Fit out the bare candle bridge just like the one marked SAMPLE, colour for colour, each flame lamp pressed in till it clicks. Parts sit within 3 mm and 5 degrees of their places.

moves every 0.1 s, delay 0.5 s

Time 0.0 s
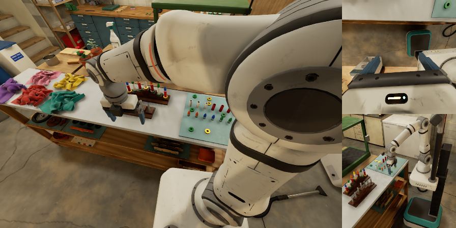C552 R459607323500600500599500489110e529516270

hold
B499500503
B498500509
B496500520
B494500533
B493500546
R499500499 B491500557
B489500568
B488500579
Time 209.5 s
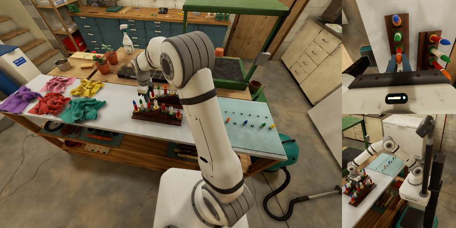C552 R467640384500600500519500598015e510538314

R500499500
hold
hold
hold
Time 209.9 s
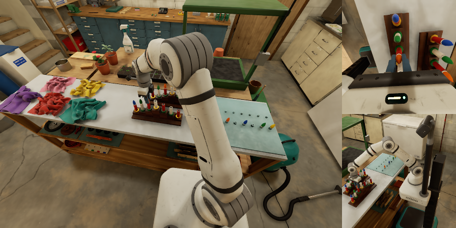C552 R467642384500600500519500598015e509538314

hold
hold
R500498500
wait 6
R500500500
hold
hold
hold
R500500500500500500516
hold
hold
hold
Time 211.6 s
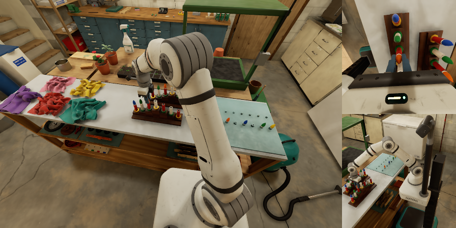C552 R467642384500600500519500598015e509538314

hold
hold
hold
hold
R500488500
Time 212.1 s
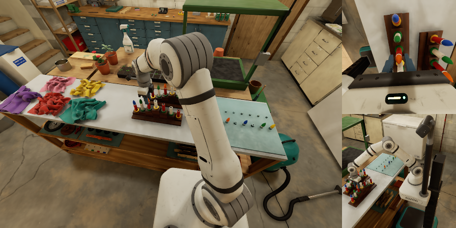C552 R467642384500600500519500598031e509538314

R502476500
R512469498
R525471496
R539482495
R550495493
R555502492
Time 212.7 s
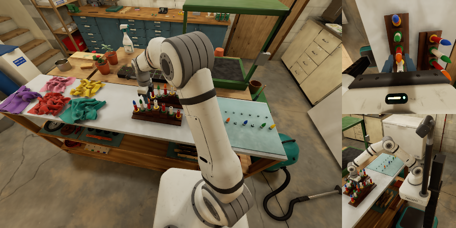C552 R467637384500600500519500598031e511536312

R555504492
R555505492
R555506492
R555506492
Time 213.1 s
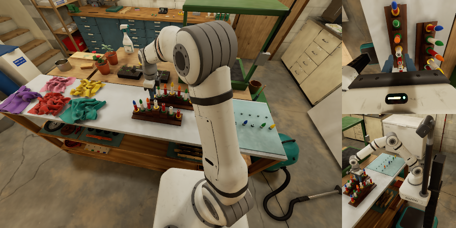C552 R483629382500600500518500598031e520530307

R555506492
R555507492
R554507492
R554508492
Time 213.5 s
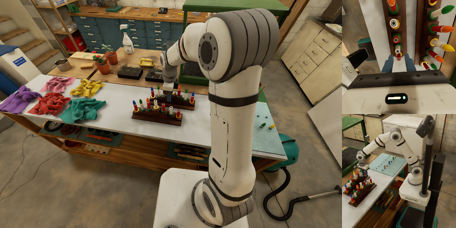C552 R506632378499600500518500598031e530525302

R554508492
R555508492
R555507493
R555508493
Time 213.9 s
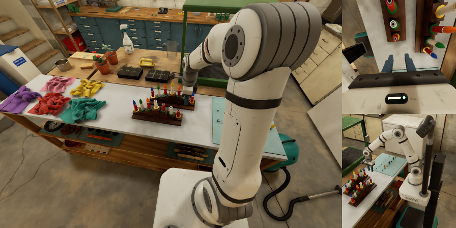C552 R530635375499600500518500598031e539523299

R554509492
R554509492
R554508493
R555509493
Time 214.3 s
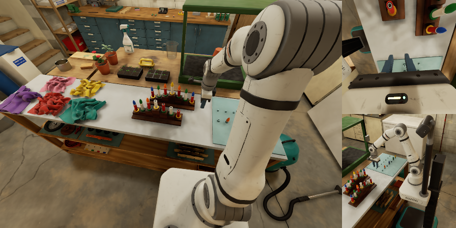C552 R553638371499600500518500598031e547522298

R555510493
R554510492
R554509493
R554509493
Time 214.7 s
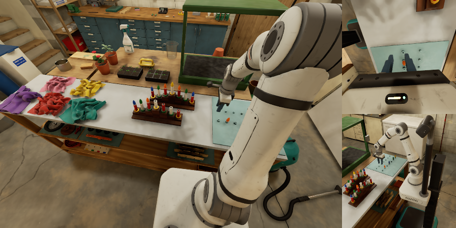C552 R577642368499600500518500598031e556524300

R555510493
R555511492
R554511492
R554510493
